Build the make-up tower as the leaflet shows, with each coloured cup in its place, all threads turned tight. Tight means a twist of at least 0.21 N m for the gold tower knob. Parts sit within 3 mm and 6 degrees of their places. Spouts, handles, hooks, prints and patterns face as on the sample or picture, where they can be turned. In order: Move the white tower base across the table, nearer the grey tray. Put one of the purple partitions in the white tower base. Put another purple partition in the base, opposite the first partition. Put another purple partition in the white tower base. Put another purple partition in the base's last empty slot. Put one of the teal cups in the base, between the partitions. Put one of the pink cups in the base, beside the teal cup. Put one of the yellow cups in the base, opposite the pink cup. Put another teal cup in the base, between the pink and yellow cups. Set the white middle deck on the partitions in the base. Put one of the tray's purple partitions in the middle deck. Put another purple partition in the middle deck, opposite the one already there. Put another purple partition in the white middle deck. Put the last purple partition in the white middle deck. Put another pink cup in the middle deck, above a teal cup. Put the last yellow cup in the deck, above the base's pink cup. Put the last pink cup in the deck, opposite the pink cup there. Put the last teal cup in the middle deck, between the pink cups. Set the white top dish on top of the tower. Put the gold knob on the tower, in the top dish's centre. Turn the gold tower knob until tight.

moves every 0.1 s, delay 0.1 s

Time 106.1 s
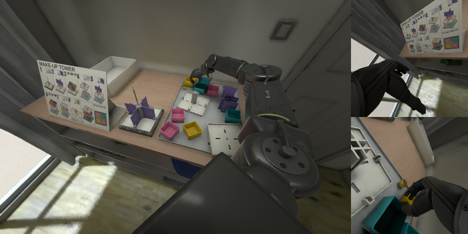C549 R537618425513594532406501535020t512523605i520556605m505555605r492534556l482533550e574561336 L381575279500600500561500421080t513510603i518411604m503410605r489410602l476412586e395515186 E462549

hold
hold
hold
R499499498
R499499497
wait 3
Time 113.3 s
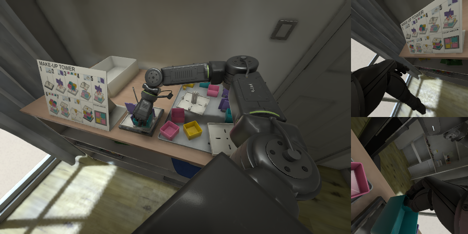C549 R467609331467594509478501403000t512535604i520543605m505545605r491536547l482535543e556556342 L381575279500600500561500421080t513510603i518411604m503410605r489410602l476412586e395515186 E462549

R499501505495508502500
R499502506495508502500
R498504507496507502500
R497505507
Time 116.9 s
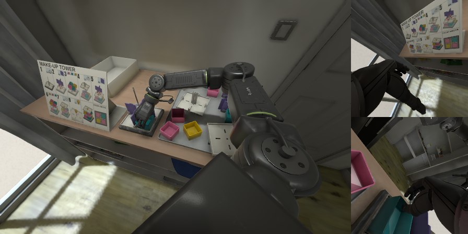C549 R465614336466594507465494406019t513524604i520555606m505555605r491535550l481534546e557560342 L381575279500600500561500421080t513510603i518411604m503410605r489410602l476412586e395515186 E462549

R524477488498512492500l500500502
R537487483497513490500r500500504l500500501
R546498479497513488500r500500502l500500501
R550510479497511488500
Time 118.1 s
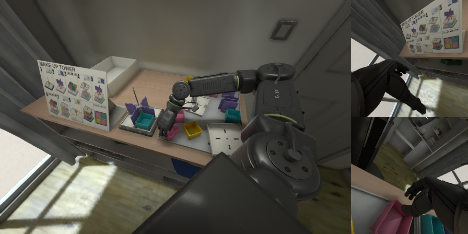C549 R494617325492599506442500419020t513523604i520555606m505555605r492534555l482533550e580558333 L381575279500600500561500421080t513510603i518411604m503410605r489410602l476412586e395515186 E462549

hold
hold
R500504499
R501510500e497500503
R501515500e496501502
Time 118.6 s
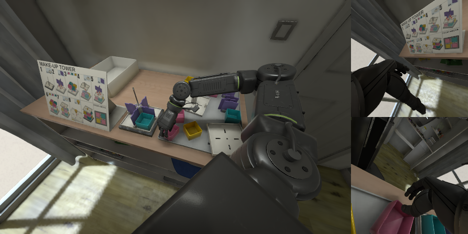C549 R494618325492599506442500419020t513523604i520555606m505555605r492534555l482533550e580558333 L381575279500600500561500421080t513510603i518411604m503410605r489410602l476412586e395515186 E462549

R501516500501501500500e497501502
R501516499
R501514500
R501510499
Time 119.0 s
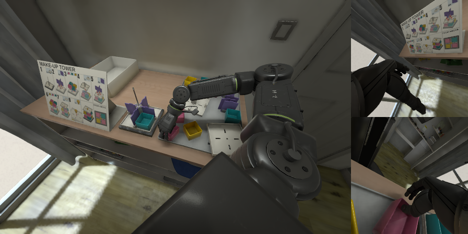C549 R494624325492599506441501419020t513523604i520555606m505555605r492534555l482533550e579559333 L381575279500600500561500421080t513510603i518411604m503410605r489410602l476412586e395515186 E462549

hold
hold
hold
hold
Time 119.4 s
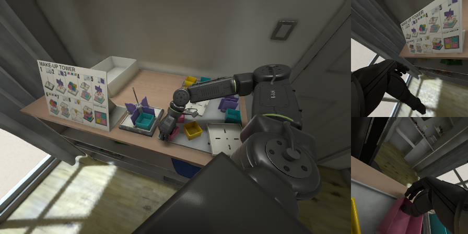C549 R494626325492599507441501419020t513523604i520555606m505555605r492534555l482533550e579559333 L381575279500600500561500421080t513510603i518411604m503410605r489410602l476412586e395515186 E462549

R500500500t500504500i500494499m500496500
R500501500
Rt500504500i500494500m500495500
R501500499t500504500i500496500m500495500
Ri500496500m500495500
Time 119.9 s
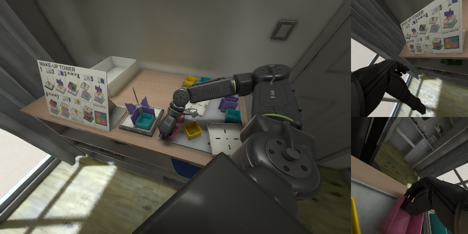C549 R494626325492599507441501419010t513528604i520549605m505550605r492534555l482533550e579559334 L381575279500600500561500421080t513510603i518411604m503410605r489410602l476412586e395515186 E462549

Rt500504500i500495500m500495500
Rt500504500i500495500m500495500
R500497499t500504500i500495500m500495500
R500490499t500504500m500496500
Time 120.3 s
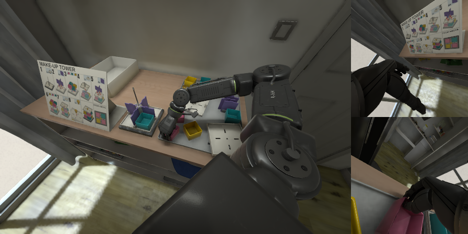C549 R494626325492599507441501419001t513531605i521544606m505545605r492534555l482533550e579559333 L381575279500600500561500421080t513510603i518411604m503410605r489410602l476412586e395515186 E462549

R500480499t501516494i497492497m499493496r500500499l500500499
R497470499500503500500t504533481i495484491m499486490r500500497l500500498
R492461500500507500500t507542468i493478486m498480484
R480454501500513499500l501500498
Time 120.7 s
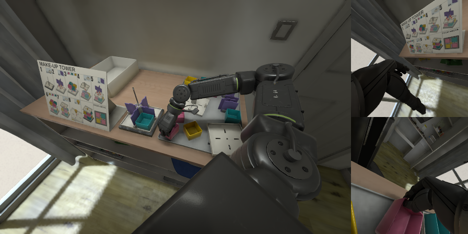C549 R493618325492599507439501421000t513534604i519543605m504543604r492534553l482533548e580557333 L381575279500600500561500421080t513510603i518411604m503410605r489410602l476412586e395515186 E462549

R469449502500518499500t508540470i494476486m499480486r500500498l501500498e483481508
R458449504500522499500r500500498e474477512
R451452505500524499500r500500498l500500498
R446457506500524500500
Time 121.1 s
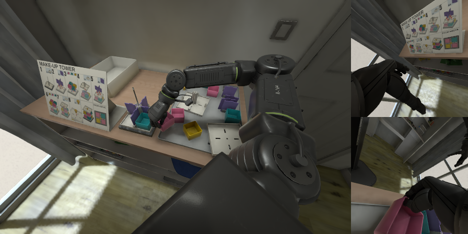C549 R481602327496600508423502436000t513534603i520543605m505543604r492534551l483533546e573550336 L381575279500600500561500421080t513510603i518411604m503410605r489410602l476412586e395515186 E462549

R444461506500524500500r500500498l500500498
R442465506501524501500
R442468505501525502500
R442472504501525502500t507540471r500501498l500501499e451471504
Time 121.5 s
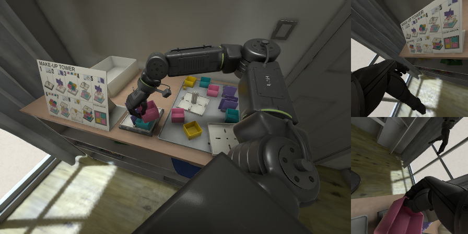C549 R463590329499600509409503459000t513534603i520543605m505543604r492534549l482533544e558542340 L381575279500600500561500421080t513510603i518411604m503410605r489410602l476412586e395515186 E462549

R444475502501525502500e449470500
R446480502502525502500e449472497
R448486504502524502500e449476494
R451500509502524502500
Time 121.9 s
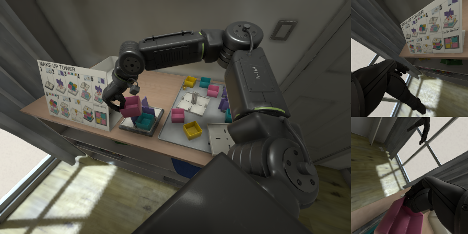C549 R445584330500599510401502486000t513534603i520543605m505543604r492534548l482534544e542533339 L381575279500600500561500421080t513510603i518411604m503410605r489410602l476412586e396515186 E462549

R455514515502524502500
R462532522501522501500
R470545527501518501500
R479550529501514501500e471521501
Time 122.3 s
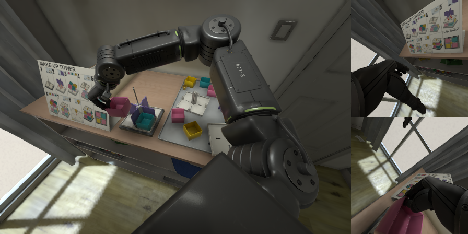C549 R432591336502599511401501510000t513534603i520543605m505543604r492534548l482534544e528533338 L381575279500600500561500421080t513510603i518411604m503410605r489410602l476412586e396515186 E462549

R487549527501510501500e478523502
R493541522501507500500e485521502
R497533517501504500500e489519502
R499524512501503500500e492514501
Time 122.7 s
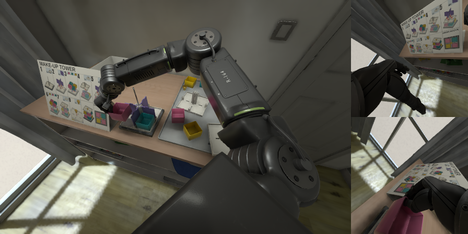C549 R428605344503599511402501520000t513534603i520543605m505543604r492534548l482534544e522540339 L381575279500600500561500421080t513510603i518411604m503410605r489410602l476412586e396515186 E462549

R500517509
hold
hold
hold
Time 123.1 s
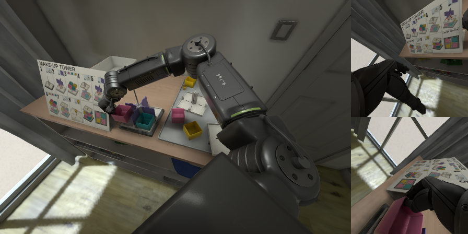C549 R428609346503599512402501521000t513534603i520543605m505543604r492534548l482534544e521542339 L381575279500600500561500421080t513510603i518411604m503410605r489410602l476412586e396515186 E462549

hold
R505501501500501502500
R509503503500502504500
R512505504500502504500t506540471m498480487r500501499l500501499
R512506504500501503500
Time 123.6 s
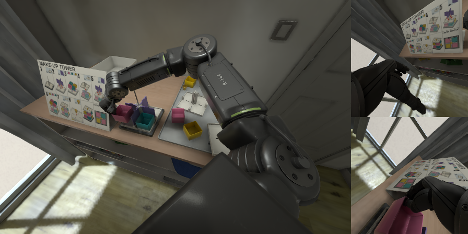C549 R429610347501599512403498522000t513534603i520543605m505543604r492534548l482534544e524543340 L381575279500600500561500421080t513510603i518411604m503410605r489410602l476412586e396515186 E462549

R511508504
R509509503500500501500
R506510502
R504510501
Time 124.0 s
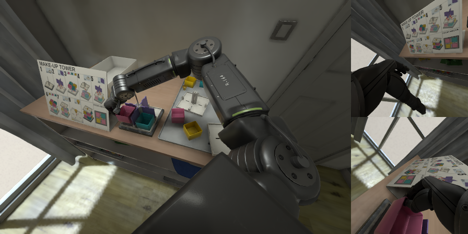C549 R432612348499599512403496523000t513534603i520543605m505543605r492535547l482535543e526545341 L381575279500600500561500421080t513510603i518411604m503410605r489410602l476412586e396515186 E462549

R504511501
R504511501
R504511501
R503510501
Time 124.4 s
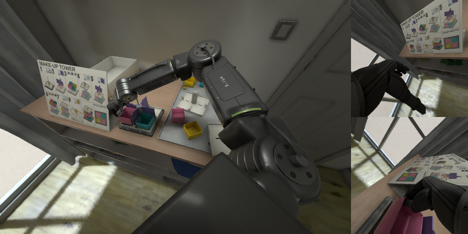C549 R433616349499599512403496523000t513534603i520543605m505543605r492535547l482535543e526547341 L381575279500600500561500421080t513510603i518411604m503410605r489410602l476412586e396515186 E462549

R502510500e497504500
R501509499e496504500
R500506498e495501499
Re496500499
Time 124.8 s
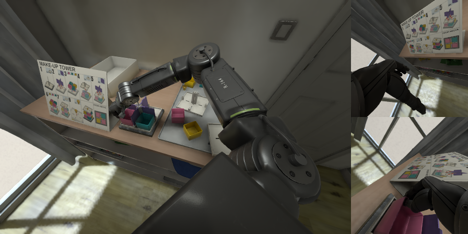C549 R433620349499599512403496523000t513534603i520543605m505543605r492535547l482535543e526548341 L381575279500600500561500421080t513510603i518411604m503410605r489410602l476412586e396515186 E462549

hold
hold
hold
Rt502523489i497487494m499489494
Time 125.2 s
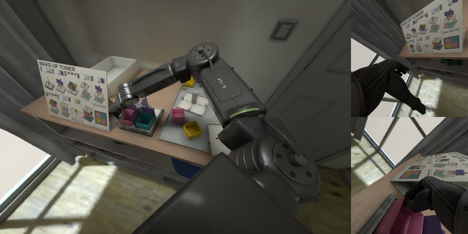C549 R433620349499599512403496523000t513534603i520543605m505543605r492535547l482535543e525548341 L381575279500600500561500421080t513510603i518411604m503410605r489410602l476412586e396515186 E462549

R501501500t501500500i500499500m500499500
Rt500499500i501501500m500501500
R501500500t501499500i502501500m500502500
Rt500499499i501502499m500502499
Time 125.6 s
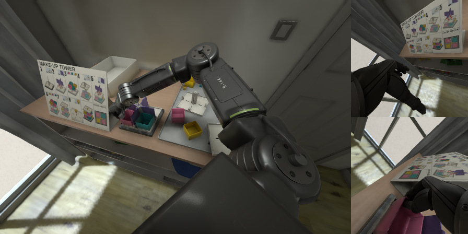C549 R433620349499599512403496523001t513531604i519545606m505544605r492535547l482535543e525548341 L381575279500600500561500421080t513510603i518411604m503410605r489410602l476412586e396515186 E462549

R501497499t500498500i500502500m500503500
R501491499t500492500i501510499m501509500r500500502l500499503
R502483499t500490501i500510500m501510501r500499503
R503474499500501501500t500494500m500508500r500499506l501498505
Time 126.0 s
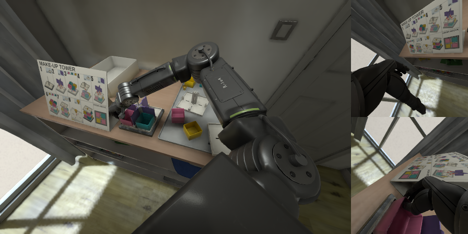C549 R433618349499599512403496523014t513525604i520552605m505552605r492535548l482534545e526547341 L381575279500600500561500421080t513510603i518411604m503410605r489410602l476412586e396515186 E462549

R505466499500503501500t500498500i500503500m500504500l500500503
R510455498500506501500
R517445496499508502500r500500502l500500501e521472497
R527441494499510502500l500500501e531469496
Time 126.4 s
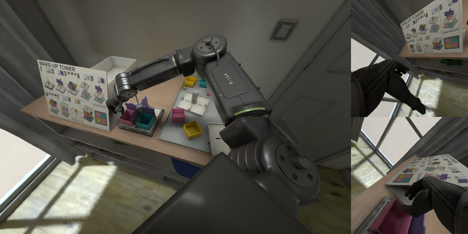C549 R435605348498599512404495528020t513523604i520555605m505556605r492534553l482534548e531540340 L381575279500600500561500421080t513510603i518411604m503410605r489410602l476412586e396515186 E462549

R536441493499512503500r500500502e539470495
R545446494499515503500l500500501
R552452497498518504500l501499502
R558462503498520505500
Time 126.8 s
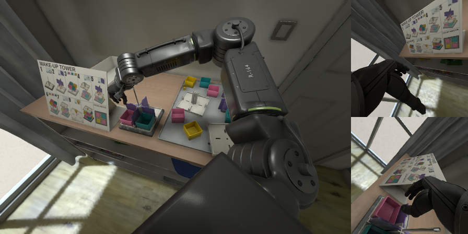C549 R448587347496599511410492542020t513523604i520555605m505556605r492534555l482534549e545532339 L381575279500600500561500421080t513510603i518411604m503410605r489410602l476412586e396515186 E462549

R561471511498522505500
R560481520499523505500e554505490
R557490528499524504500e548509490
R552499535499525504500e541514491
